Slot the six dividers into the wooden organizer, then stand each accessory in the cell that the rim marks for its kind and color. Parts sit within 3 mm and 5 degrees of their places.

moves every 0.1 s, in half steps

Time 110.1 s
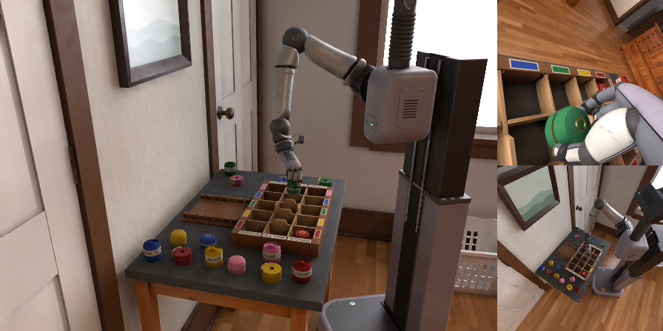C521 R535643575500600500536501407028t512512604i513567605m505538553r491536547e537530618

R565514395500472500500
R553518416
R536516445497492499500
R520510472
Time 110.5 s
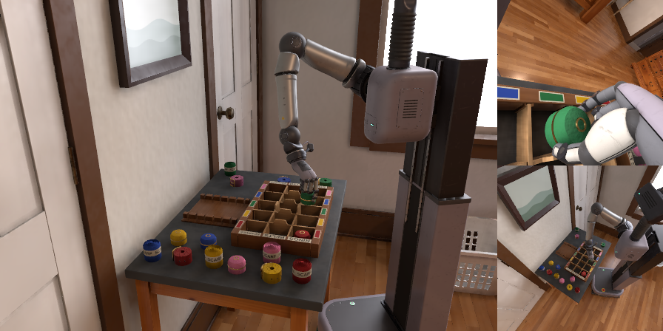C521 R545646560500600501547501412028t512512604i513567605m505538553r491536547e534534608

hold
R503500497500500500500
hold
hold
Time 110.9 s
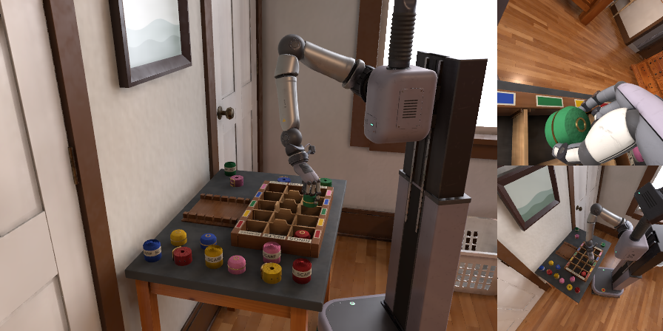C521 R545646559500600500548500412028t512512604i513567605m505538553r491536547e533535608

R499518498
R497540499
R497562499
R499570498
